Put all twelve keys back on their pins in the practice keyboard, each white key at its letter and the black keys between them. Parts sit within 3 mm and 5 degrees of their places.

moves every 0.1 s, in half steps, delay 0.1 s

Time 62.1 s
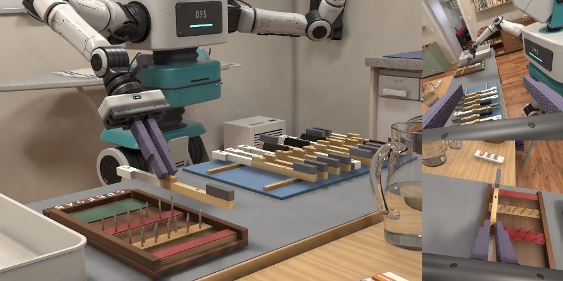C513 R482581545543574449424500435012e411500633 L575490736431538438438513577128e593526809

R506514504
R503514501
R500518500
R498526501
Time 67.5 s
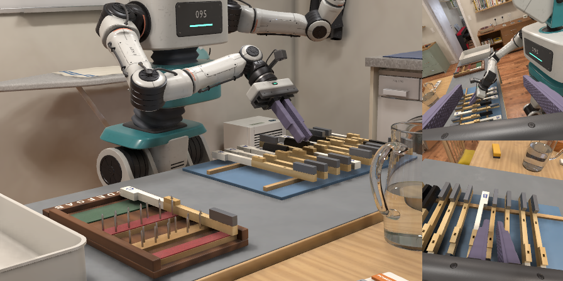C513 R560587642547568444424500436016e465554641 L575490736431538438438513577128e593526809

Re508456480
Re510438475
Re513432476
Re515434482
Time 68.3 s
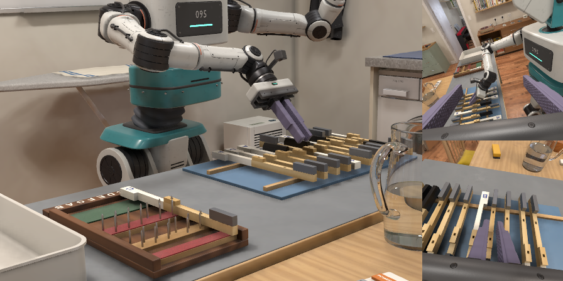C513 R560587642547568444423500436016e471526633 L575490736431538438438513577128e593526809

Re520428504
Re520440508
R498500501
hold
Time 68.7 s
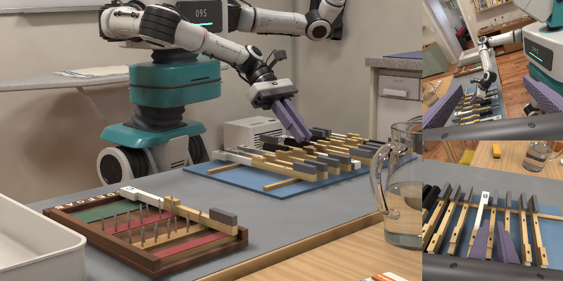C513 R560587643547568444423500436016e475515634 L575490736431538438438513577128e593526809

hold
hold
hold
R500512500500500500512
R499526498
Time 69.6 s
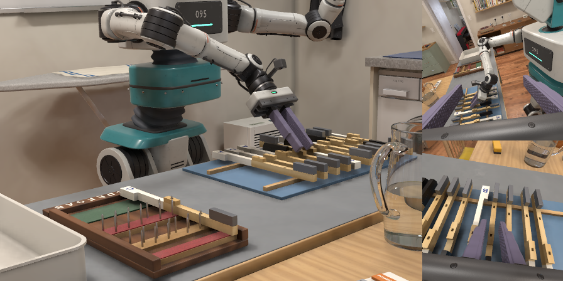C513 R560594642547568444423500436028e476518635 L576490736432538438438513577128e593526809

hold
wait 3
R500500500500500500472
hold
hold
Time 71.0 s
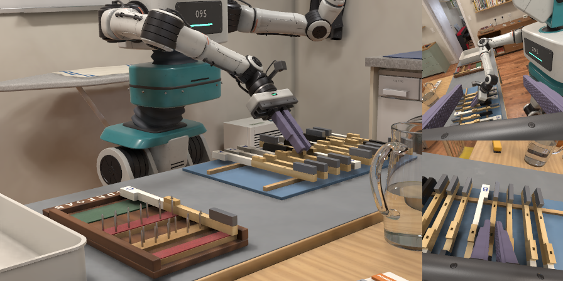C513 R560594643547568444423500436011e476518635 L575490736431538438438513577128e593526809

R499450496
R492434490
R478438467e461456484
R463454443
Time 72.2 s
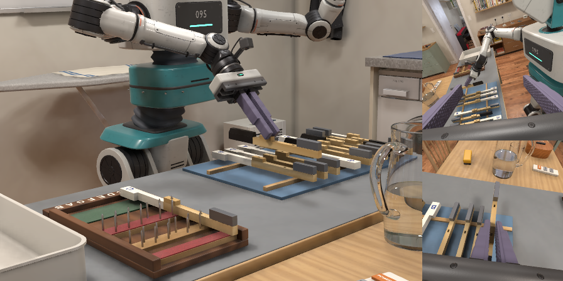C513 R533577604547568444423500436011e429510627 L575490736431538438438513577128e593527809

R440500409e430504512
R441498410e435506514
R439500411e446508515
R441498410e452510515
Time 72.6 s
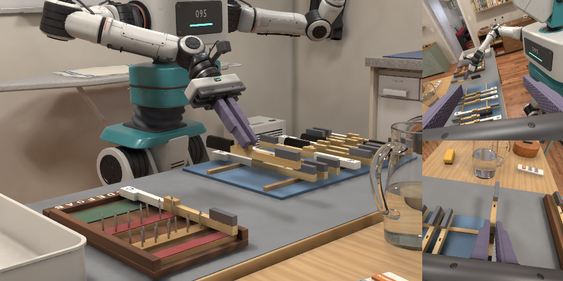C513 R520577585547568444423500436011e415511630 L575490736432538438438513577128e593526809

R440500409e462508513
R440500409e472506510
R439498411e480502509
R439498411
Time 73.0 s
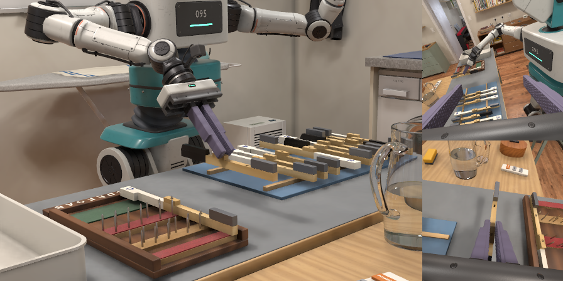C513 R506577565547568444423501436011e408512633 L575490736431538438438513577128e593526809

R440500409
R442504412
R446508419
R453510427
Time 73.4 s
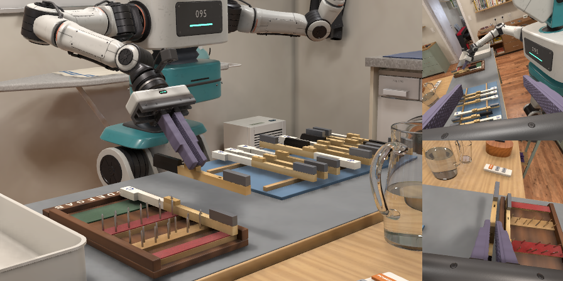C513 R493578546547568444423501436011e408513633 L575490736432538438438513577128e593526809

R468516450
R483518474
R495510491
R497504499
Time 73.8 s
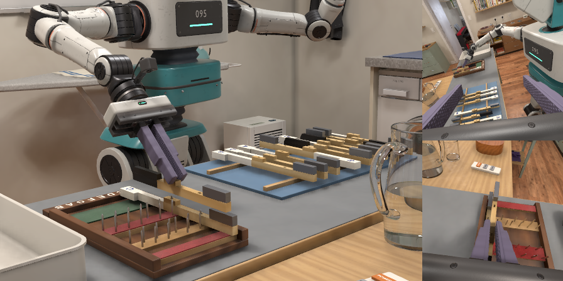C513 R487581536547568444423500436011e411514631 L575490736432538438438513577128e593526809

hold
hold
R500506500
R500514500
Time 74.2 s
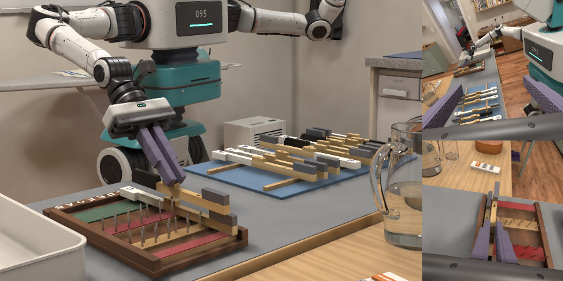C513 R486582536547568444423500436011e411515631 L575490736431538438438513577128e593526809

R500522500498498501500
R502526499
R500528500
R499528498
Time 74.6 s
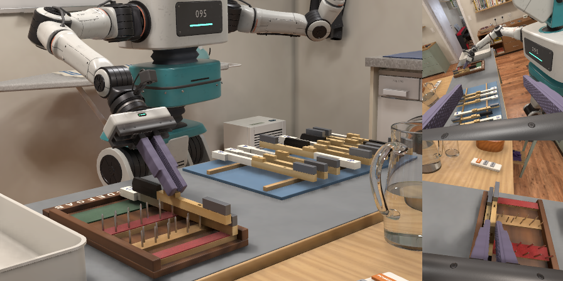C513 R487587536547568444424500435011e412516631 L575490736431538438438513577128e593526809

R498526501
R498520501
hold
hold
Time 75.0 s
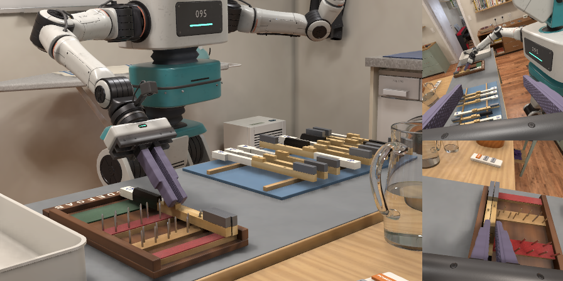C513 R487592536547568444424499435011e413517630 L575490736431538438438513577128e593526809

hold
hold
R500500500500500500510
R500500500500500500504
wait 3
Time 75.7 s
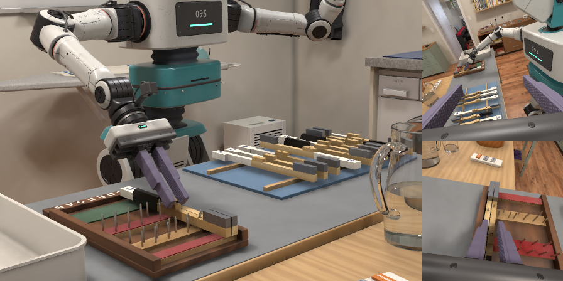C513 R487591536547568444424499435015e413517630 L575490736431538438438513577128e593526809

hold
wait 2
R500488500
R501474502
R507462514
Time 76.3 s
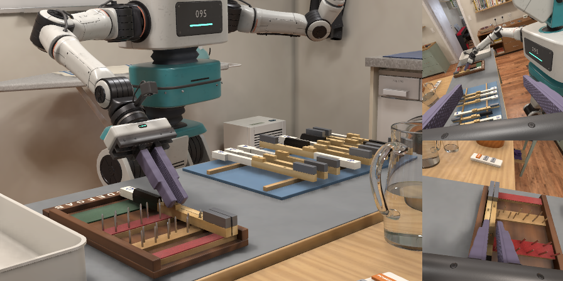C513 R487590536547568444424499435015e412517631 L575490736431538438438513577128e593526809

R516460533e480480509
R530470562502500499500e472486512
R542484585e470500511
R548492594
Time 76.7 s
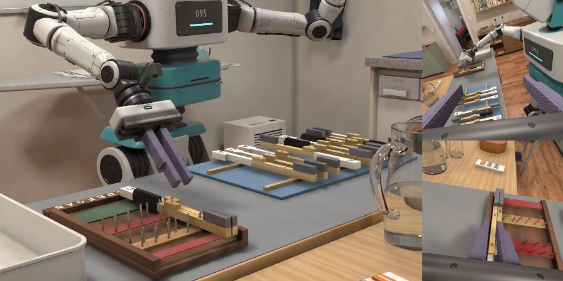C513 R492583547547568444424500435015e406514633 L575490736431538438438513577128e593527809

R548494595500500500500
R549500597
R551500597
R549502597
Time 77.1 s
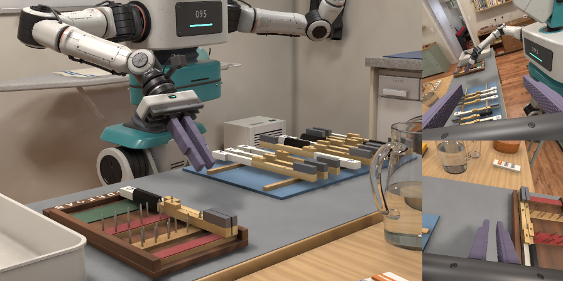C513 R503582567547568444424499436015e405515634 L575490736431538438438513577128e593526809

R549500597e525494491
R549500597e533492486
R548500595e539496484
R549504597e551496482
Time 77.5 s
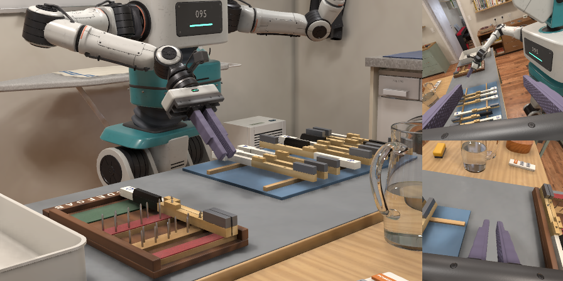C513 R514582589547568444424500436015e411514631 L575490736431538438438513577128e593526809

R551502597e561494481
R549500597e570496482
R549500597e581494484
R549502597500502500500
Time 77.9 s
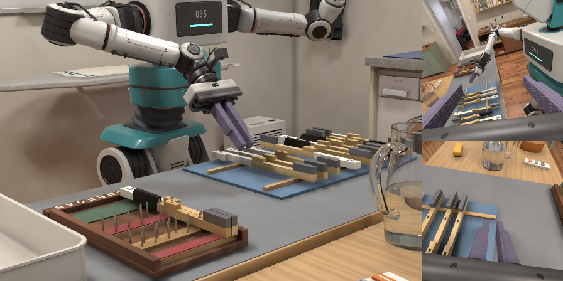C513 R525582610547568444424500436015e427513627 L575490736431538438438513577128e593526809

R546506596
R544512589e597504500
R539518575e591502506
R526520550e564506507
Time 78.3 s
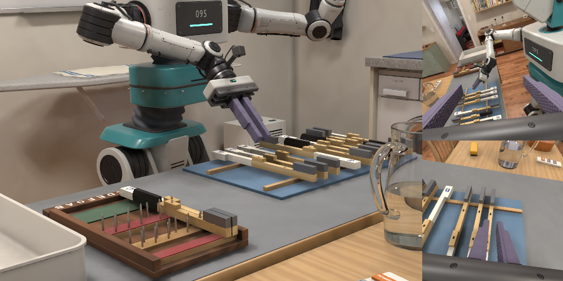C513 R535584630547568443423500436015e448514626 L575490736432538438438513577128e593527809

R513522525e533506503
R505514509
hold
hold
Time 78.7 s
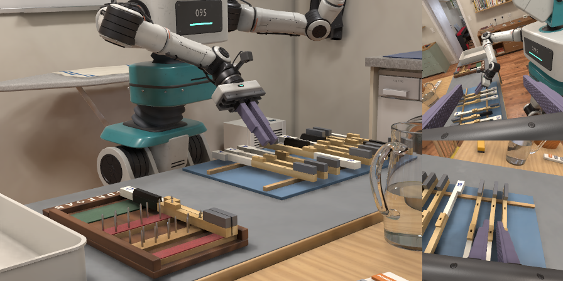C513 R538587635546568443423500436015e453515627 L575490736431538438438513577128e593526809

hold
R498514501500500500513
R500528500
R500532500
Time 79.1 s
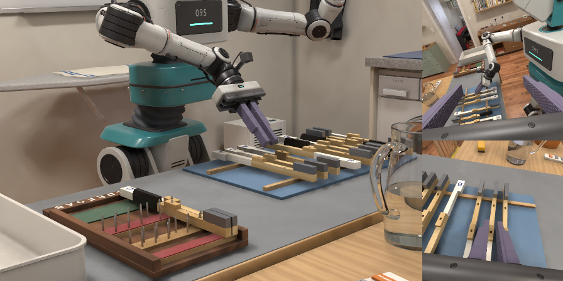C513 R538589635546568443423500436015e454517627 L575490736432538438438513577128e593526809

R499528498
R498520501502498499500
hold
hold
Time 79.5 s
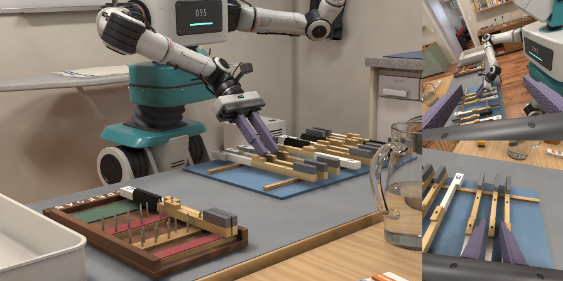C513 R538594635547568444423500436028e454519627 L575490736432538438438513577128e593526809

hold
hold
hold
R500500500500500500472
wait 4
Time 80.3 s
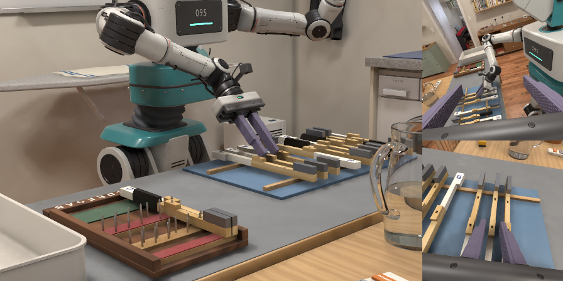C513 R538594635547568444423500436012e454519627 L575490736431538438438513577128e593526809

hold
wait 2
R500488500
R500472500
R499452498
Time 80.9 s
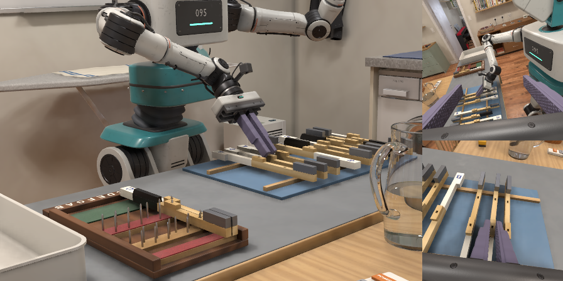C513 R538592635547569444423500436012e453518627 L575490736431538438438513577128e593526809

R497438491e484462497 Le502500499
R484440472
R467452448
R455468427
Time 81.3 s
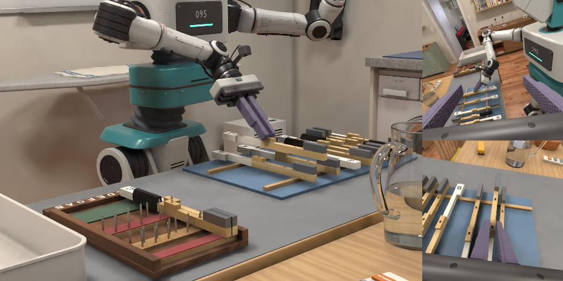C513 R535580631547569444424500436012e443511626 L576490736431538438438513577128e593526809

R449486416e399496503
R446496411498502501500e401502509
R445498409e408506515
R446500411e409510519
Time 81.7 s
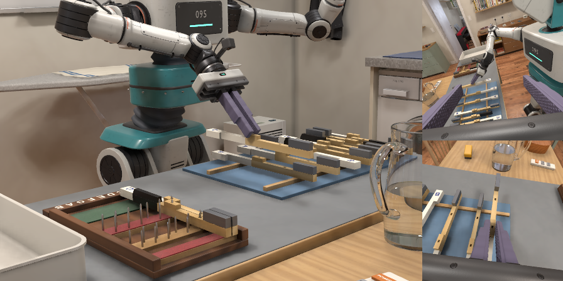C513 R523578613547569444423500436012e421511628 L576490736431538438438513577128e593526809

R446498411e421510523
R446500411e432508524
R446498411
R446500411
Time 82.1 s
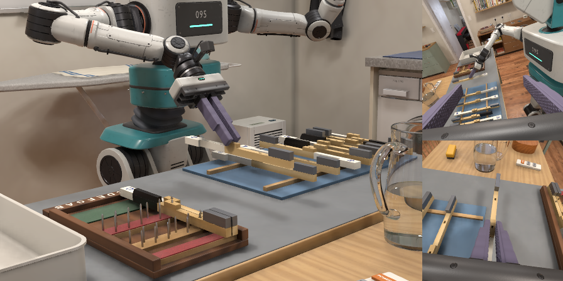C513 R511577593547569444423500436012e405513634 L575490736431538438438513577128e593526809

R446498411
R446498411
R446498411
R444500412
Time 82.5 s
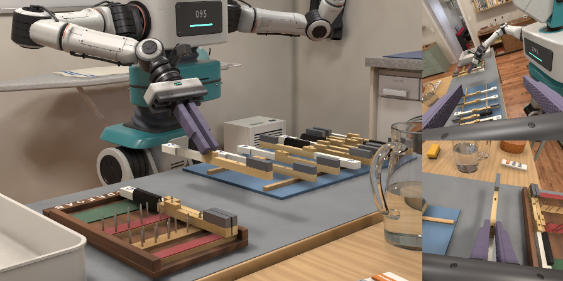C513 R499577574547569444423500436012e398516638 L575490736431538438438513577128e593526809

R444500412498500501500
R446500411
R446504413
R451508420
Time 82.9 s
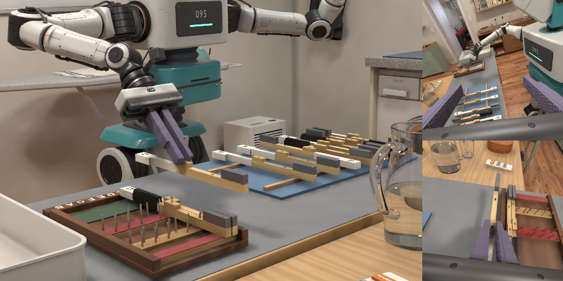C513 R486578554547568444423500436012e398516638 L575490736432538438438513577128e593526809

R457512430
R473516452
R486518477
R495510491
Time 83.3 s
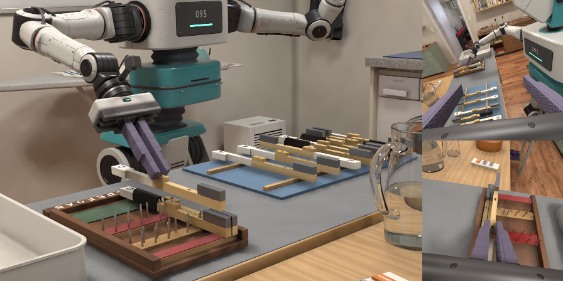C513 R478581541547568444423500436012e401516636 L575490736432538438438513577128e593526809

hold
hold
R501498502500498500500
hold
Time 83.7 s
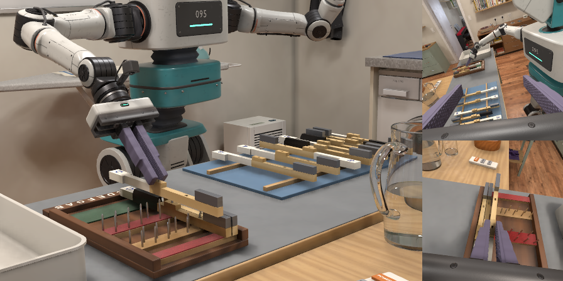C513 R478582541547568444423499436012e401516636 L575490736432538438438513577128e593526809

hold
R500508500
R500516500e507494495 Le500502500
R500522500
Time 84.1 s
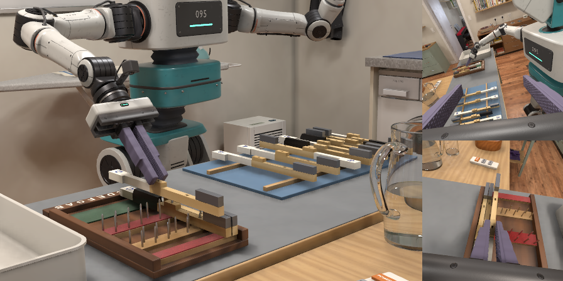C513 R478583541547568444424500435012e402516636 L575490736431538438438513577128e593526809

R499524498
R498530501
R497530499
R497526499
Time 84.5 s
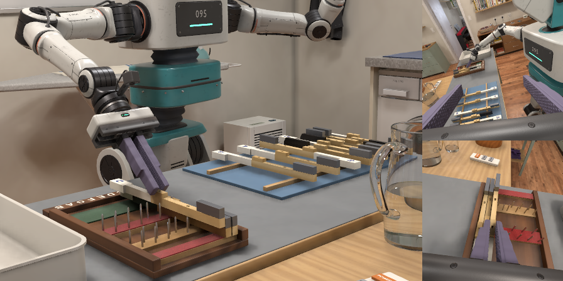C513 R478589541547568444424500435012e404516635 L575490736432538438438513577128e593526809

R498520501
R497510499
R499504498
hold
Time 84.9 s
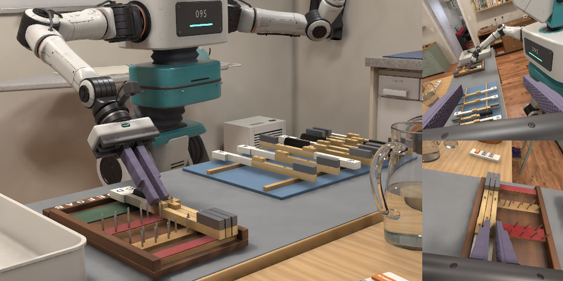C513 R478592541547568444424500435012e405517634 L575490736431538438438513577128e593526809

hold
R497500499500500500510
R497500499500500500504
hold
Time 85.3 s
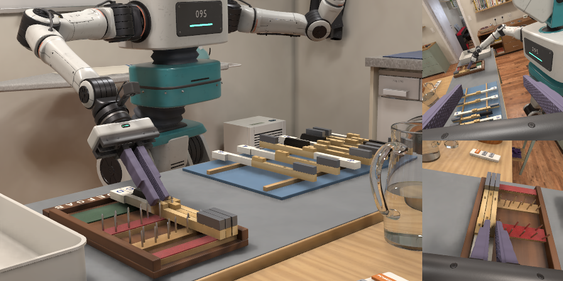C513 R478592541548568444424500435012e405517634 L576490736431538438438513577128e593526809

hold
R500500500
hold
hold
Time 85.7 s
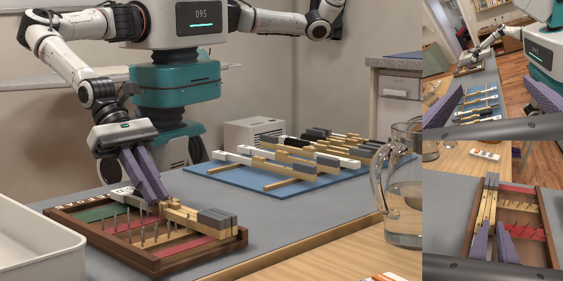C513 R478592541547568444424500435016e404517634 L575490736431538438438513577128e593526809

hold
R500486500
R503472501
R511462513
R523460528
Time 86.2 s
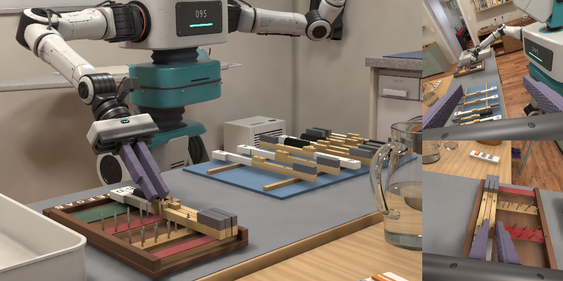C513 R478588541547568444424500435016e403516635 L575490736431538438438513577128e593526809

R541470551
R559482573
R569490582
R570496586
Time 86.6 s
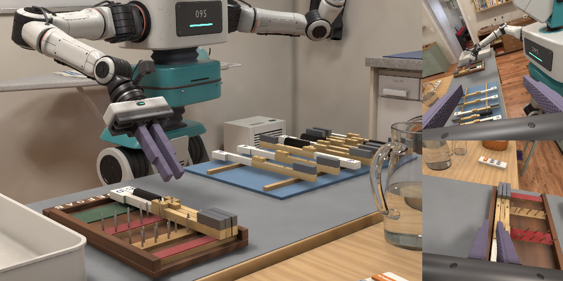C513 R489582554547568444424499435016e400515636 L575490736431538438438513577128e593526809

R570500586
R572500585e530492488
R570502586e536488483
R570500586e544488480
